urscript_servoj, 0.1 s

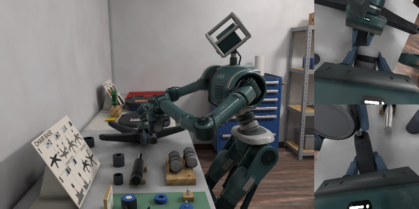R joints 64 35 -79 84 -72 59 -65, 478 -42 808, -11 68 -73, 99 17 1, 42. L joints 60 28 -62 102 -102 74 -15, 453 -10 892, 5 -57 -82, -98 -17 5, 56. Torso joints 342. Base. Camera 647 1493 1326, -13 -97 -20, -99 14 -3
servoj([1.1130, 0.6145, -1.3866, 1.4705, -1.2647, 1.0254, -1.1282]) # right
rq_move(157) # right
servoj([1.0481, 0.4955, -1.0842, 1.7865, -1.7749, 1.2856, -0.2660]) # left
rq_move(126) # left
set_torso([0.342])
set_base([0.000, 0.000, 0.0000])

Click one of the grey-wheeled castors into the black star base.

servoj([1.1133, 0.6160, -1.3860, 1.4714, -1.2653, 1.0261, -1.1321]) # right
rq_move(180) # right
servoj([1.0326, 0.4998, -1.0904, 1.7791, -1.7833, 1.2716, -0.2812]) # left
rq_move(148) # left
